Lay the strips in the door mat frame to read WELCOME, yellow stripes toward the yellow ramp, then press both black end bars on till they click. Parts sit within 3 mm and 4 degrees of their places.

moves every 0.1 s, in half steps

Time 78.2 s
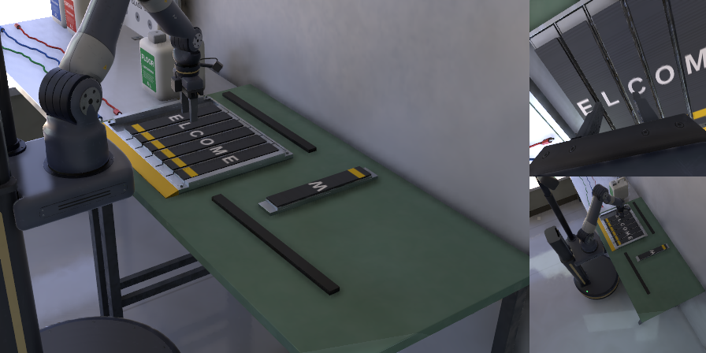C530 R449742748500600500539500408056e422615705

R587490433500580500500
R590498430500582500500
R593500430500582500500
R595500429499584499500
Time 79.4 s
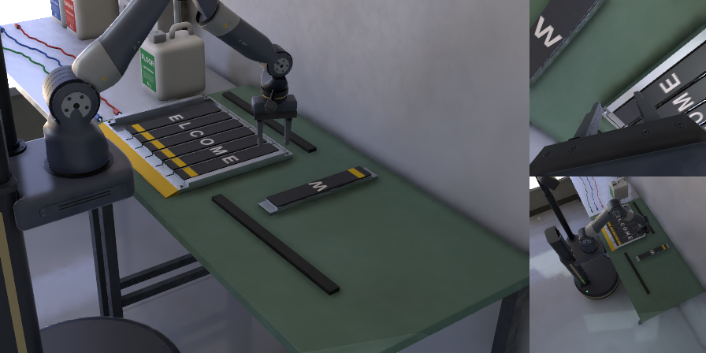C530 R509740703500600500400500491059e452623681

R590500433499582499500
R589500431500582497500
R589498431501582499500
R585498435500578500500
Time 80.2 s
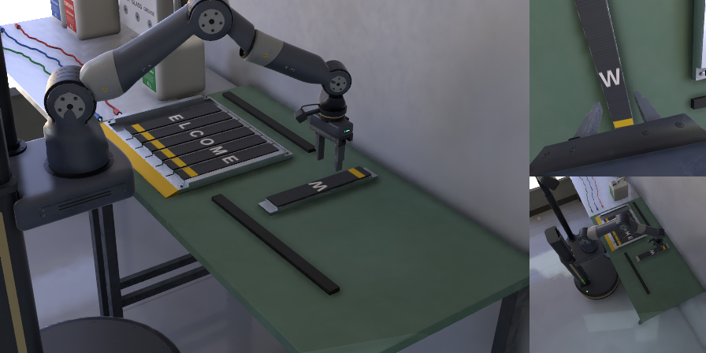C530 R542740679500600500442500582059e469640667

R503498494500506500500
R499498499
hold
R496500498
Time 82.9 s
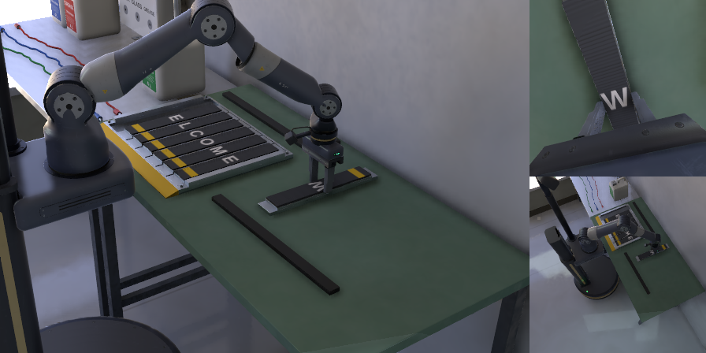C530 R536753674500600500445500584049e470642666

hold
R500474500
R497448503500496500500
R482426516500486500500
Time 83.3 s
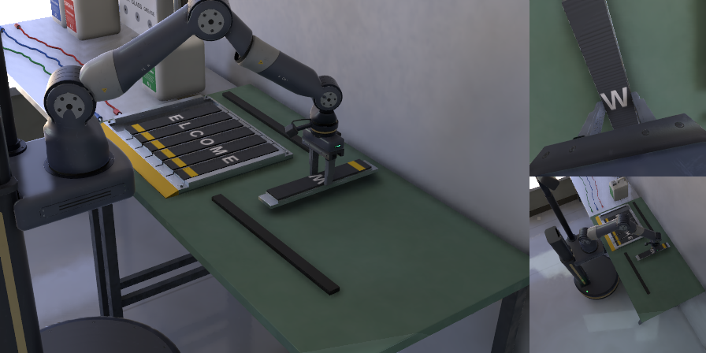C530 R536748675500600500444500583049e469639666

R465424535500472500500
R445448559500452500500
R429478577500436500500
R419496586501430501500
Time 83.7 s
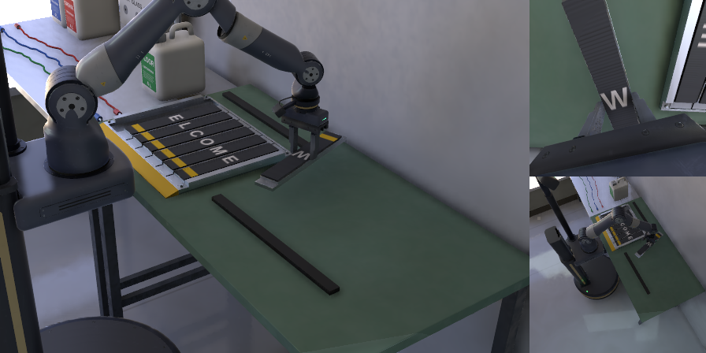C530 R523738689501600500416501554049e459627672

R419498586501430501500
R420498585500430500500
R419496586500428500500
R420496585501430501500
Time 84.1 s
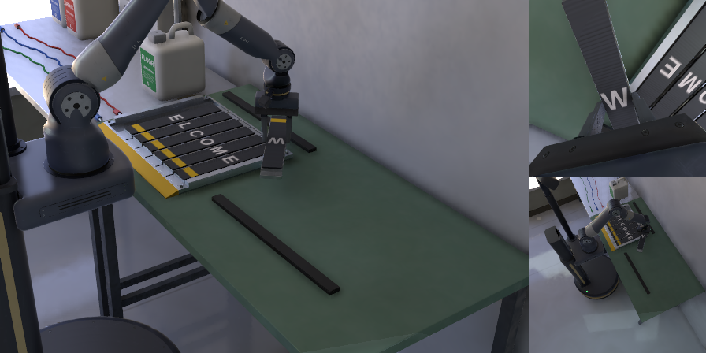C530 R506738708501600500400501503049e451621681

R419498586501430501500
R420498585500430500500
R419498583500430500500
R422496583501432501500
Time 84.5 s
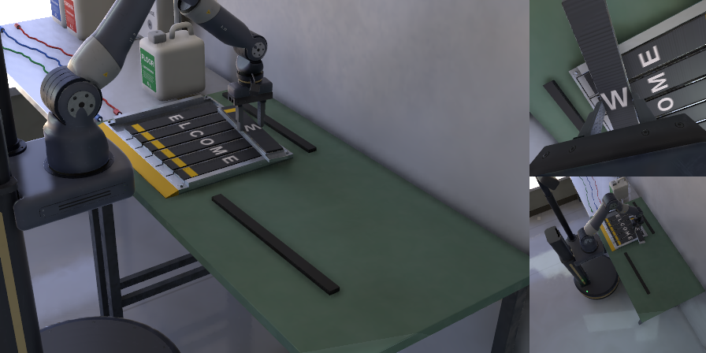C530 R489738727501600500413500451049e442618691

R422496583501430501500
R420498585500430500500
R420498585500430500500
R420498585501430501500
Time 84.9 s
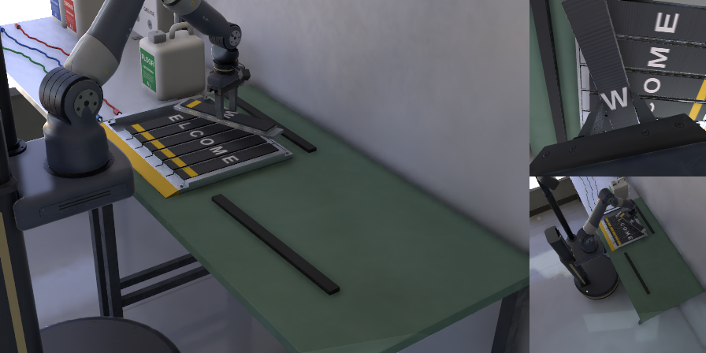C530 R474738743501600500445500417049e433618701

R420498585501430501500
R422498583500430500500
R420496585500430500500
R422498583501430501500
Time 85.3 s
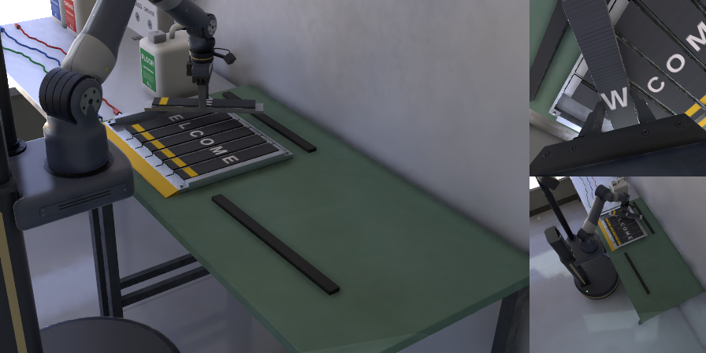C530 R454738765500600500502500400049e424620711

R423498582501432501500
R426496576500436500500
R434496567500442500500
R450498552501454501500
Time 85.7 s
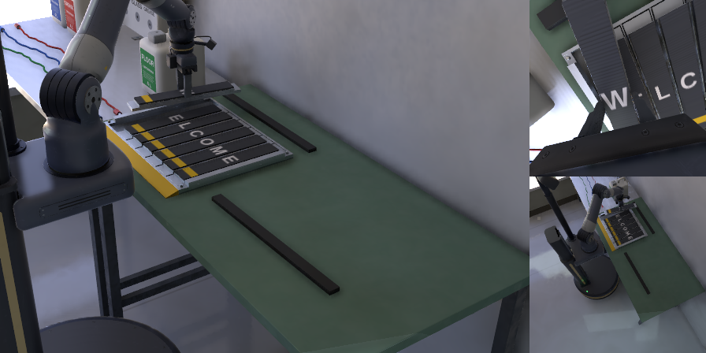C530 R441738779500600500543500410049e416624719

R463498537501468501500
R481496518500484500500
hold
R501498499
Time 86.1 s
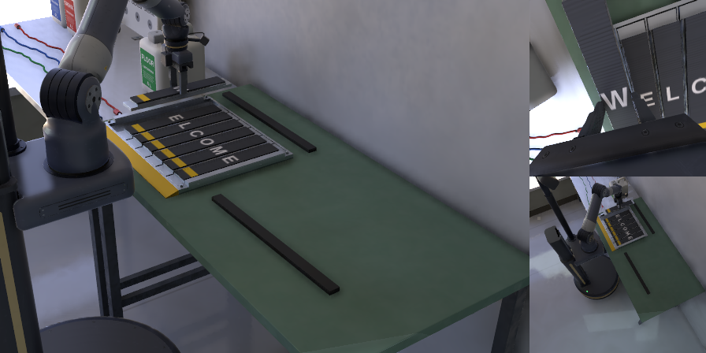C530 R436738785500600500556500417049e414626722

hold
R497498497
R486504488
R475510479501500499500
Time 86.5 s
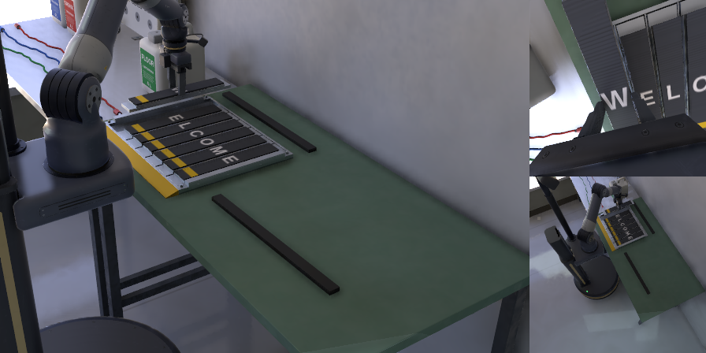C530 R434739783500600500556500417049e413626722

R463518472503500497500
R456526467503500497500
R466530472
R479532484
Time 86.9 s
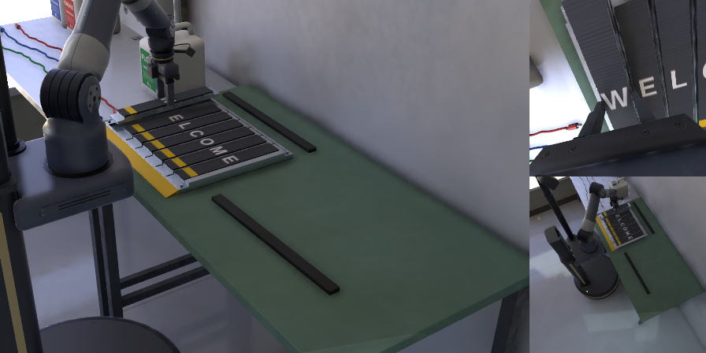C530 R426745778502600501556500417049e410624721

R492530491500500500500
R496522496
R496510498
R494504497
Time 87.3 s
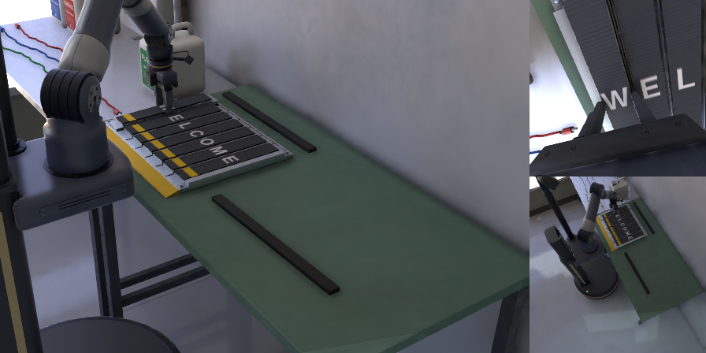C530 R426750777502600501556500417049e410627724

R497502497500500503500
R499504499497500506500
hold
R499500499500500503510
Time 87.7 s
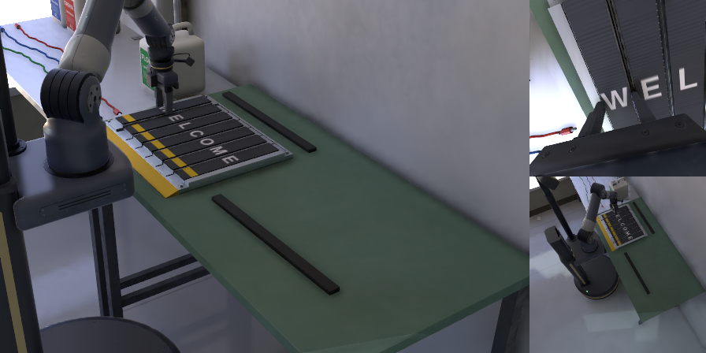C530 R426751777500600499556500417049e410628724

R499498499501500501505
R501500499
hold
hold
hold
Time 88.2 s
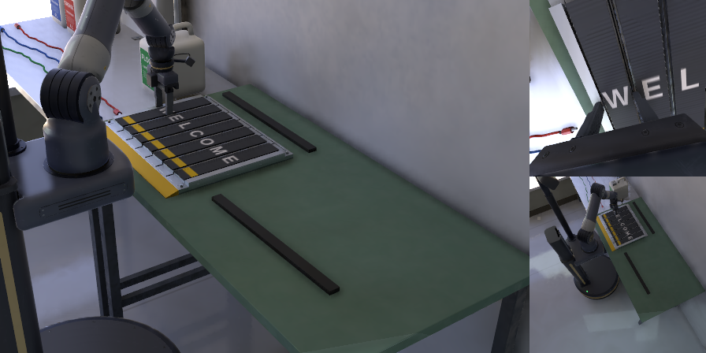C530 R425751777499600500556500417054e411628724

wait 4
R502498496
hold
hold
hold
